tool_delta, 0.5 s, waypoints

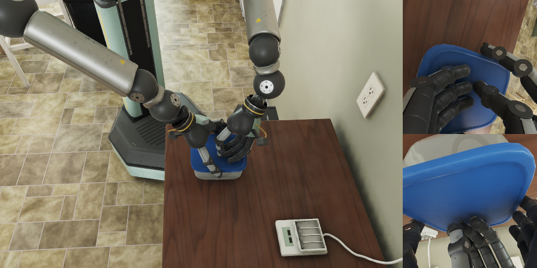R 53 738 492, 61 79 -2, 13 -8 99, 121, tips 0 -73 145, 23 70 145, 0 66 147, -23 63 147. L 67 733 479, -42 86 -31, -84 -49 -22, 0, tips 0 14 145, 23 -9 145, 0 -5 143, -23 0 141. Camera 813, 0 80 60, 100 0 0

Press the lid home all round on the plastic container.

R501497499499500500503t500499500i500501500m500502500r500502500 L498506481499500500524t500500501i500495502m500476508r500461511
